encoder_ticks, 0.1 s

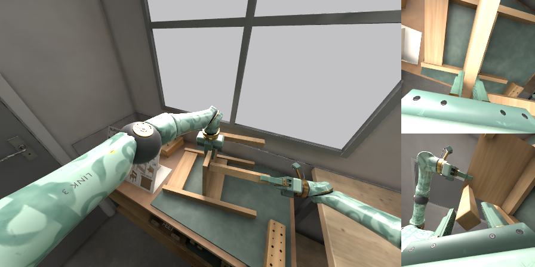R joints 40 54 -66 72 -29 74 -86, 465 -225 261, 23 97 0, 55 -13 -83, 60. L joints 91 -12 -117 32 -94 88 2, 572 -11 271, 2 0 -100, -23 -97 0, 20. Torso joints 452. Base. Head 3 36. Camera 119 5 735, 80 5 -59, 6 -100 0
2502,2657,1301,2866,1722,2895,1065,60,3089,1914,713,2409,981,3051,2069,20,452,0,0,2048,2087,2462

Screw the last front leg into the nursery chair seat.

2555,2666,1211,2861,1786,2895,1366,60,3084,1907,711,2394,981,3053,2060,0,453,0,0,2048,2087,2462
